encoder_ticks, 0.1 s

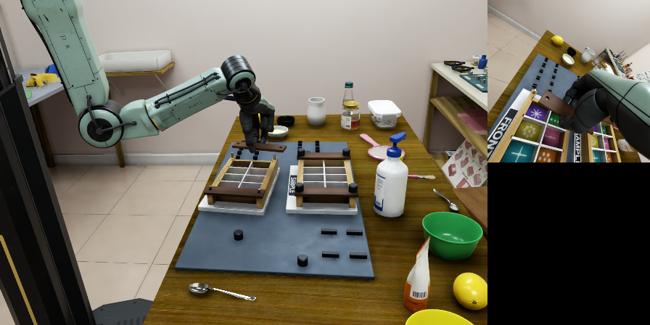R joints 2 1 109 30 -89 -52, 514 96 127, 0 -1 -100, 57 82 0, 31, tips 19 30 149, 31 80 150, 8 81 150, -14 52 67. Torso joints 714. Base. Camera 306 -961 577, 14 89 -43, 98 -19 -7
2073,2062,3293,2390,1039,1452,31,19,30,149,31,80,150,8,81,150,-14,52,67,714,0,0,2048

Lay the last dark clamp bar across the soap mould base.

2022,2068,3264,2409,1038,1412,17,21,40,147,30,74,149,8,76,148,-14,52,67,714,0,0,2048
